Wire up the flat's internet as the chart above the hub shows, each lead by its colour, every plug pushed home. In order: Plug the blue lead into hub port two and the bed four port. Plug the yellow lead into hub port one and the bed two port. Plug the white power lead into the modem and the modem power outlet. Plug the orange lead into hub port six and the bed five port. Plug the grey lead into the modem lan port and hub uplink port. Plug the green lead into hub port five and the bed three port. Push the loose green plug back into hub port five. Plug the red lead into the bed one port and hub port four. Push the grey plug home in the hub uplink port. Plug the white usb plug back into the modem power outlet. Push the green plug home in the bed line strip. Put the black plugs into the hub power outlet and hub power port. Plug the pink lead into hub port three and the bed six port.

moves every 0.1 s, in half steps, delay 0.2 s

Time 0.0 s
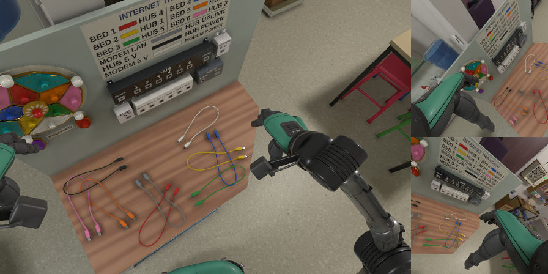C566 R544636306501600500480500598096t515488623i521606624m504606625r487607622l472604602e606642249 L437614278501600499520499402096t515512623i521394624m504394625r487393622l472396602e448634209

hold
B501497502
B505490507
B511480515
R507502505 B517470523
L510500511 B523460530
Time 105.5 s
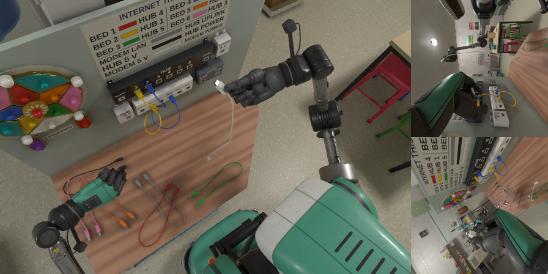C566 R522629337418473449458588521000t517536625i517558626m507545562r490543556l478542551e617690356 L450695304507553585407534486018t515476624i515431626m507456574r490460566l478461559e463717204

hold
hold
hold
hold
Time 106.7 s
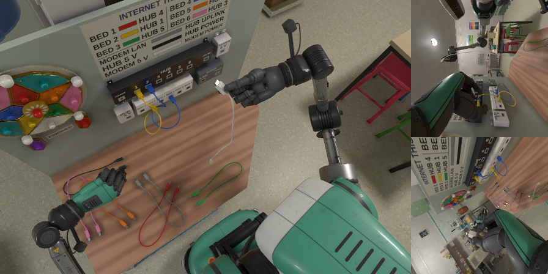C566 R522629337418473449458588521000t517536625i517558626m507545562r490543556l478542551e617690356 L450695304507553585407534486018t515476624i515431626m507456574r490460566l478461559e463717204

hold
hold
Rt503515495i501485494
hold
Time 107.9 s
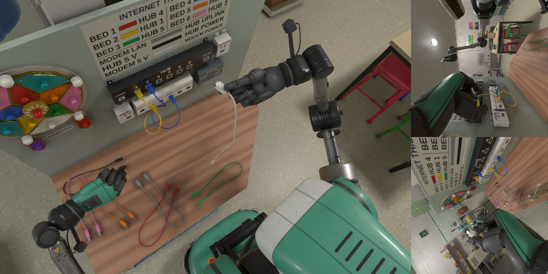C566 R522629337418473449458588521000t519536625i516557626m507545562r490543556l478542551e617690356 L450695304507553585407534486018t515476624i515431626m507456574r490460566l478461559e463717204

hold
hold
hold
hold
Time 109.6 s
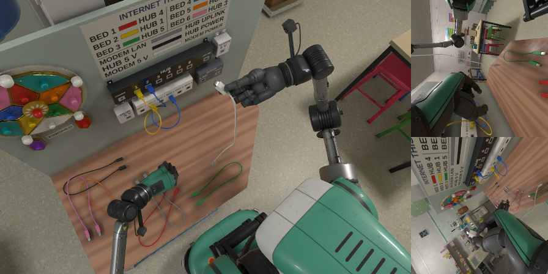C566 R522629337418473449458588521000t517536625i516558626m507545562r490543556l478542551e617690356 L490724314495572569404515478018t515476624i515431626m507456574r490460566l478461559e464718201

L612546516509510507500
L609544514511512504500
L597540516512514502500
L582534520512512500500
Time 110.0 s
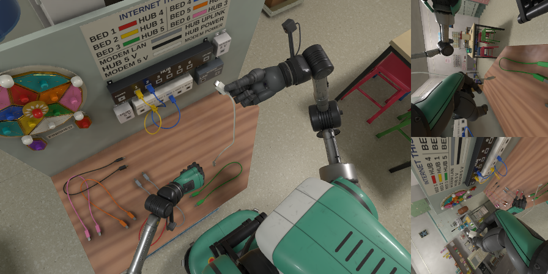C566 R522629337418473449458588521000t517536625i516558626m507545562r490543556l478542551e617690356 L513734318495570572402509485018t515476624i515431626m507456574r490460566l478461559e465726208

L558532524510510499500
L536528523506506499500
L515516516
L503504506
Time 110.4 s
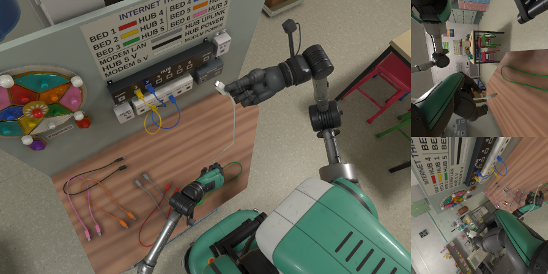C566 R522629337418473449458588521000t517536625i516558626m507545562r490543556l478542551e617690356 L528742323501564577401510493018t515476624i515431626m507456574r490460566l478461559e469735215

L500500500
hold
hold
L499508508496500499500
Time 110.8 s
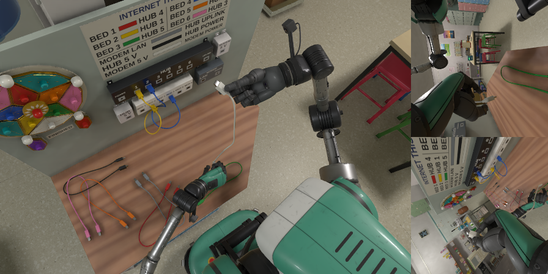C566 R522629337418473449458588521000t516536625i516558626m507545562r490543556l478542551e617690356 L529743324501564577401510493018t515476624i515431626m507456574r490460566l478461559e470736216

L498516514492502499500
L499518518490502500500
L501516518492502499500
L500514516494500501500
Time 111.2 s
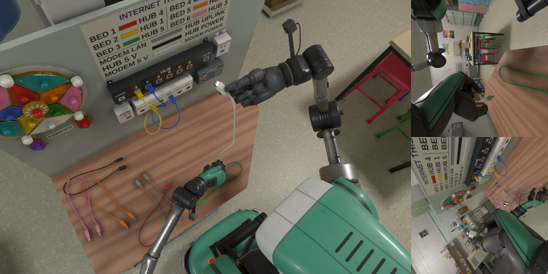C566 R522629337418473449458588521000t516536625i516558626m507545562r490543556l478542551e617690356 L529746326502567574401510494018t515476624i515431626m507456574r490460566l478461559e470737220

L500510512t500497500i500504499
L501506506t500495500i500506500
hold
Lt500496500i500504500
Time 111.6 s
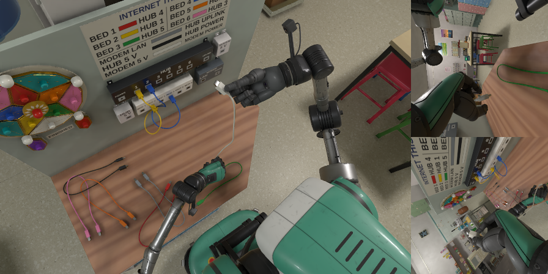C566 R522629337418473449458588521000t516536625i516558626m507545562r490543556l478542551e617690356 L529748329502569572401510494014t515474624i515434625m507456574r490460566l478461559e471739223

Lt499496500i500506500
Li500506500
Lt500496500i501506500
Lt500496500i501506500
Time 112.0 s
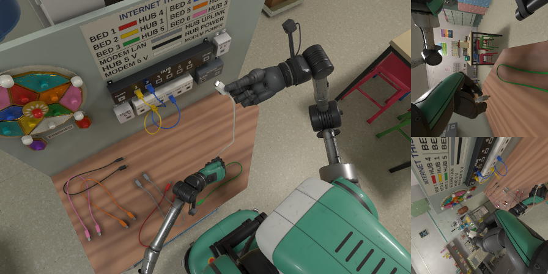C566 R522629337418473449458588521000t516536625i516558626m507545562r490543556l478542551e617690356 L529748329502569572401510494006t515469624i515440626m507456574r490460566l478461559e471739223

Lt500496500i501506500
Lt500498500
Lt501493498i501508497m500500499l501500500
Lt501491497i502510496m500500497r500500497l501499498
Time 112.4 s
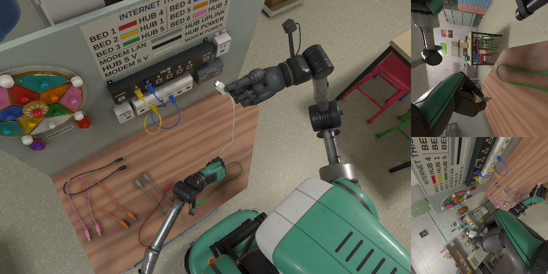C566 R522629337418473449458588521000t516536625i516558626m507545562r490543556l478542551e617690356 L529748329502569572401510494001t515466625i516445627m507456574r490460566l478461559e471739223

Lt501492498i501508497
Lt500493498i501506498m500500497r500500497l501500497
Lt499502501i499498501m500500502r500500502l500501502
Lt500498501i500499501r500500503
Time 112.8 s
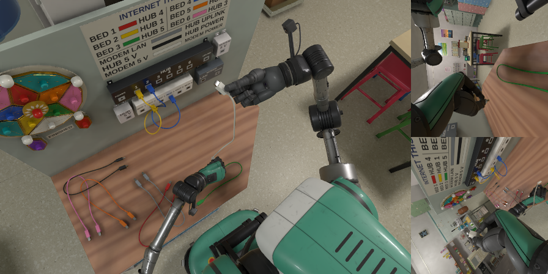C566 R522629337418473449458588521000t516536625i516558626m507545562r490543556l478542551e617690356 L529748329502569572401510494000t515461623i517450625m507456571r490460563l479460557e471739223

hold
Lt500495500
Li500504499
Lt501489496i502512496m500500498r500499498l500500499
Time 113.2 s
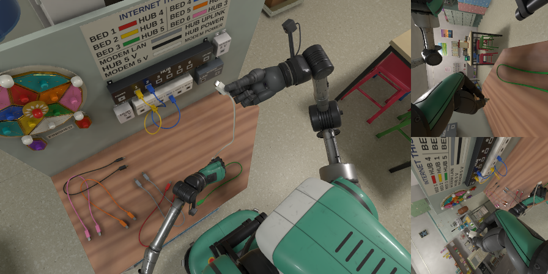C566 R522629337418473449458588521000t516536625i516558626m507545562r490543556l478542551e617690356 L529748329502569572401510494000t515461625i517448626m507456574r490460566l479461559e471739223

Li502511496m500500497r500500497l501500497
Lt501495498i501505498r500500498l501500498
Lt501498499i500501500r500500499
Lt501505500i499490502m500501501r500500501l500500501
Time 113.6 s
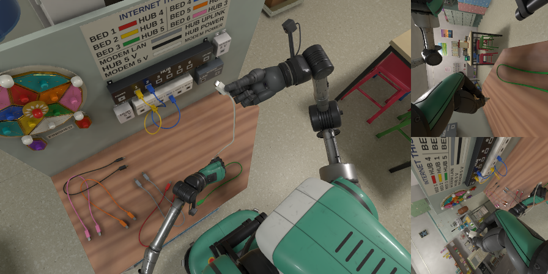C566 R522629337418473449458588521000t516536625i516558626m507545562r490543556l478542551e617690356 L529748329502569572401510494000t515461625i518451625m507456571r490460564l479461557e471739223

Lt500513499i498481501m500500503r500500502l500500502
Lt500514500i497477502
Li499485499r500500502
Li499494499l500500501
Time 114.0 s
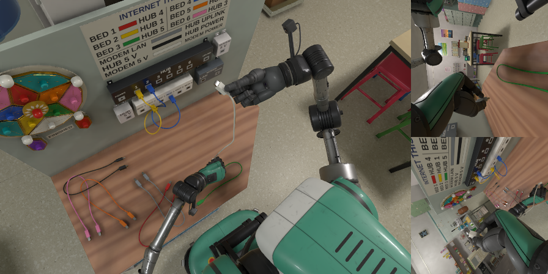C566 R522629337418473449458588521000t516536625i516558626m507545562r490543556l478542551e617690356 L529748329502569572401510494011t515472624i516436627m507456573r490460565l479461559e471739223

hold
hold
hold
hold
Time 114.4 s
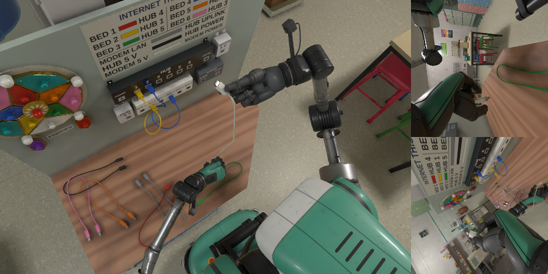C566 R522629337418473449458588521000t516536625i516558626m507545562r490543556l478542551e617690356 L529748329502569572401510494019t515476625i515430626m507456574r490460566l479461560e471739223

hold
hold
L499492492t500499500
L499482482
L498476476
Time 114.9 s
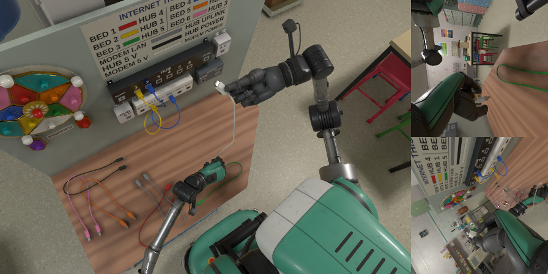C566 R522629337418473449458588521000t516536625i516558626m507545562r490543556l478542551e617690356 L529748329502569572401510494019t515476625i515430626m507456574r490460566l479461560e471738222

L498478476
L500484484
hold
hold
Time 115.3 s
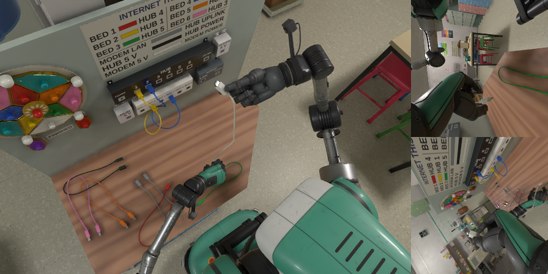C566 R522629337418473449458588521000t516536625i516558626m507545562r490543556l478542551e617690356 L529744324502569572401510494018t515476625i515430626m507456574r490460566l479461560e469736219

hold
L502506512
L501514522
L500516524
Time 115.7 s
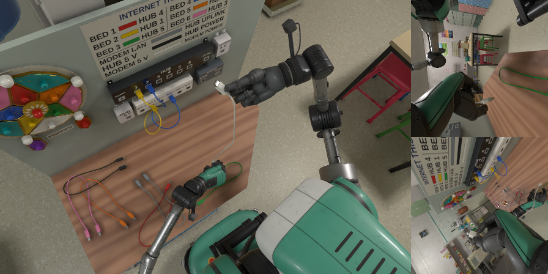C566 R522629337418473449458588521000t516536625i516558626m507545562r490543556l478542551e617690356 L529744324502569572401510494018t515476625i515430626m507456574r490460566l479461560e469736220

L501514518t500497500i500504500
L500508510t500495500i500506500
Lt500495500i500506500
L502500500t500495500i501507500
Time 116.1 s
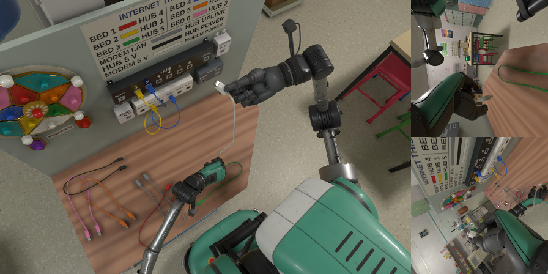C566 R522629337418473449458588521000t516536625i516558626m507545562r490543556l478542551e617690356 L529747329502569572401510494016t515474625i515432626m507456574r490460566l479461560e471738223

Lt500495500i501507500
Lt500496500i501507500
Lt500495500i501507500
Lt500495500i501507500
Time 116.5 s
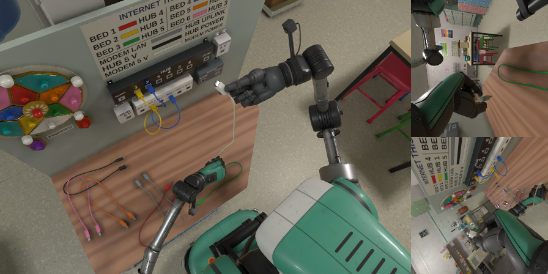C566 R522629337418473449458588521000t516536625i516558626m507545562r490543556l478542551e617690356 L529747329502569572401510494005t515468625i516440626m507456574r490460566l479461560e471738223

Lt500495500i501507499
Lt500495500i501507498
Lt500495500i500502500
Lt500497500i500501500
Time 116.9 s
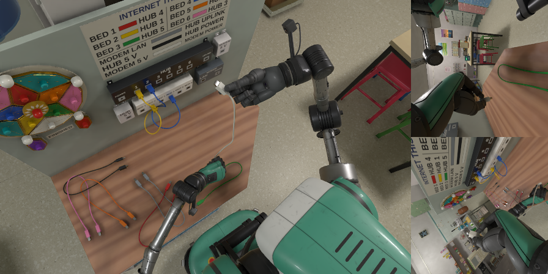C566 R522629337418473449458588521000t516536625i516558626m507545562r490543556l478542551e617690356 L529747329502569572401510494000t515463625i517448626m507456574r490460566l479461560e471738223

Lt500491497i501509497m500501499r500500499l500500499
Lt502484493i503517493m500500497r500500497l501500497
Lt502479491i504521491
Li504519492m500500497r500500497
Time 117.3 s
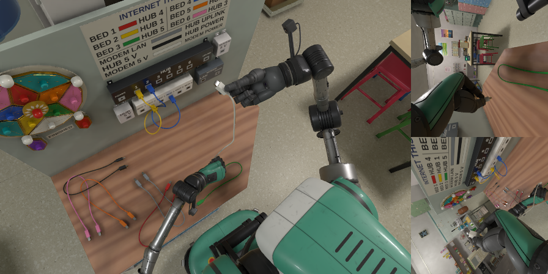C566 R522629337418473449458588521000t516536625i516558626m507545562r490543556l478542551e617690356 L529747329502569572401510494000t515460625i517450625m507456573r490460566l479461559e471738223

Li504519491m500500497r500500497l501500497
Lt502492498i501505498m500500497r500500497
Lt502490497i501508497m500500497r500499498l500499498
Lt503480492i503518492
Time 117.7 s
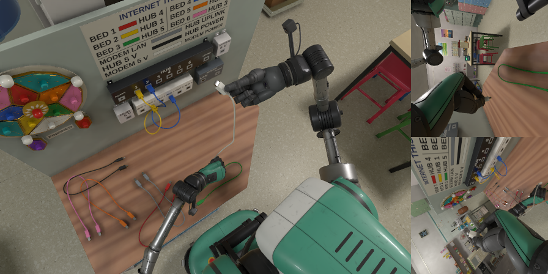C566 R522629337418473449458588521000t516536625i516558626m507545562r490543556l478542551e617690356 L529747329502569572401510494000t514459624i517451625m507456569r490460562l479461556e471738223

Lt502488495i502511495m500500501r500500501l500500501
Lt501504499i499494500m500500504r500500502l500500503
Lt501516500i497482500m500500506l500500503
Lt501516500i498482500m500500505r500500502l500500503
